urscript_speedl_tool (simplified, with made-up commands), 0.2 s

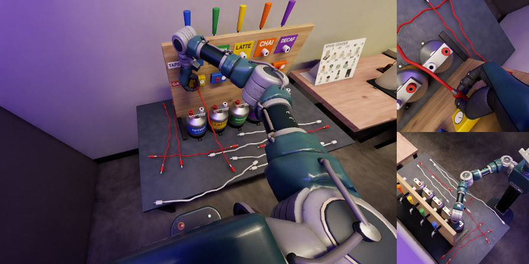R -11 428 565, 55 76 34, -73 64 -23, 11, tips 15 36 123, 21 61 125, 8 61 124, -10 43 56, -22 42 51. Base. Head -16 56. Camera 720, 0 83 56, 100 0 0

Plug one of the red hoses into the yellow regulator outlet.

speedl(in_tool([-0.002, -0.001, 0.001, 0.00, 0.00, 0.00]), a=5)
rq_move(255)
set_thumb([0.000, 0.000, 0.000])
set_index([0.000, 0.000, 0.000])
set_middle([0.000, 0.000, 0.000])
set_ring([0.000, 0.000, 0.000])
set_little([0.000, 0.000, 0.000])
set_base([0.000, 0.000, 0.00])
set_head([0.00, 0.00])
